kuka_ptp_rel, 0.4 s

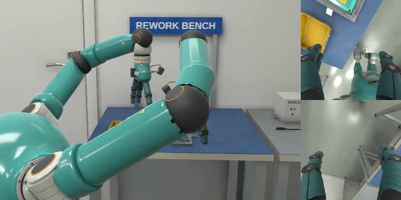R joints 160 65 -84 92 123 -106 -25, 489 -127 975, 0 0 -100, 0 100 0, 126, tips 0 -75 146, 12 74 147, -12 74 147. L joints 160 80 -87 99 -58 108 -33, 477 223 962, 0 0 -100, 0 -100 0, 126, tips 0 75 145, 12 -74 147, -12 -74 147. Torso joints 219. Base. Camera 22 -1012 1309, 35 90 -24, 93 -36 0

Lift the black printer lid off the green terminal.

R: PTP_REL {A1 0.12, A2 -0.15, A3 0.02, A4 0.03, A5 0.06, A6 -0.03, A7 0.20}
L: PTP_REL {A1 0.04, A2 0.26, A3 0.04, A4 0.18, A5 0.03, A6 0.02, A7 -0.03}
SET_base({forward 61.0, left -25.5, turn_left 6.90})
